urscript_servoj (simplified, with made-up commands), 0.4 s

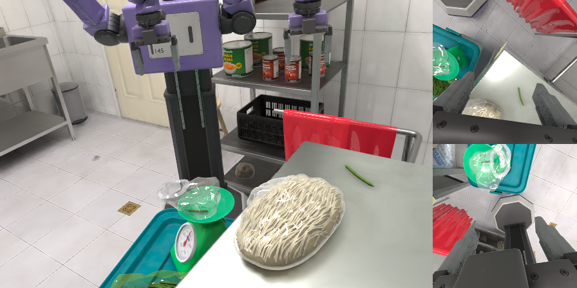R joints 140 17 61 100 111 88 -140, 423 -7 1096, 1 3 -100, -1 -100 -3, 94. L joints 158 -14 -38 107 47 -76 -28, 429 412 1089, 0 2 -100, 9 100 2, 94. Torso joints 741. Camera 1418 207 1384, -87 -6 -48, -2 100 -9
right: servoj([2.4423, 0.2930, 1.0713, 1.7510, 1.9381, 1.5344, -2.4492])
right: rq_move(0)
left: servoj([2.7644, -0.2431, -0.6579, 1.8759, 0.8123, -1.3289, -0.4916])
left: rq_move(0)
set_torso([0.741])

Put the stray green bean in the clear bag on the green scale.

right: servoj([2.4702, 0.5868, 1.0294, 1.9431, 1.9095, 1.4320, -2.4312])
left: servoj([2.7095, -0.2041, -0.6049, 1.8514, 0.6937, -1.1701, -0.7947])
